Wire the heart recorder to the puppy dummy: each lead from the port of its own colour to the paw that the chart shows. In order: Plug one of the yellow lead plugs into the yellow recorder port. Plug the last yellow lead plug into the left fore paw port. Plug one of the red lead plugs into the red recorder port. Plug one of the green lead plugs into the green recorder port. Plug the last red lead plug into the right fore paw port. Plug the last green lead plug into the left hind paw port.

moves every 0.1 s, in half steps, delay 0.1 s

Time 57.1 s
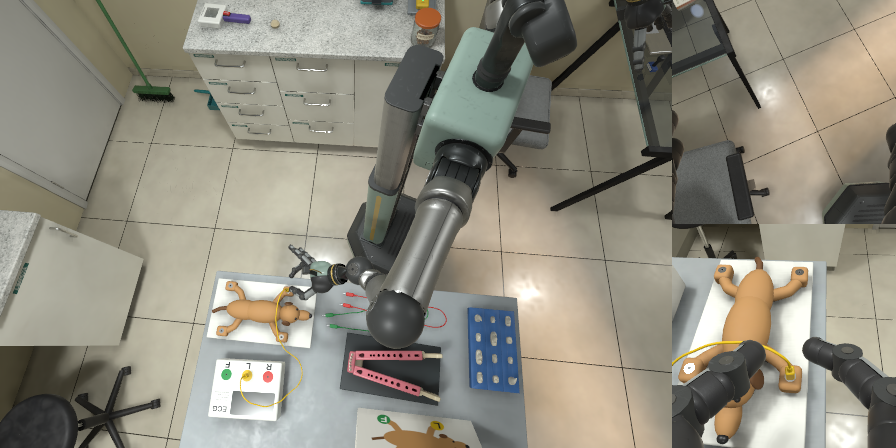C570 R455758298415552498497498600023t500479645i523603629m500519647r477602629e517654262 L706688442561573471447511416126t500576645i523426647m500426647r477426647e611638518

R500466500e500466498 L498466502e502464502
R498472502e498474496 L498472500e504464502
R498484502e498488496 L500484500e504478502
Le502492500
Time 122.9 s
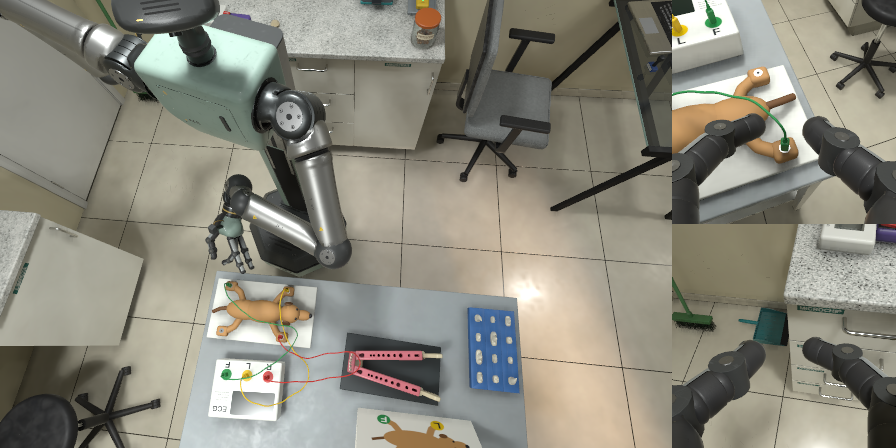C570 R317753525493552585600498510023t500479645i523603629m500519647r477602629e285649461 L398758316465553423411507546023t500521645i523399631m500481646r477399631e488721311

hold
hold
hold
hold
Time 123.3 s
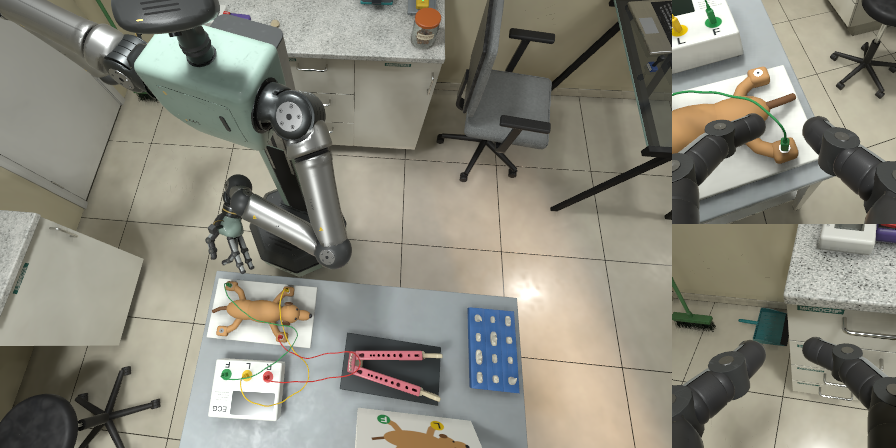C570 R317753525493552585600498510023t500479645i523603629m500519647r477602629e285649461 L398758316465553423411507546023t500521645i523399631m500481646r477400631e488721311

done
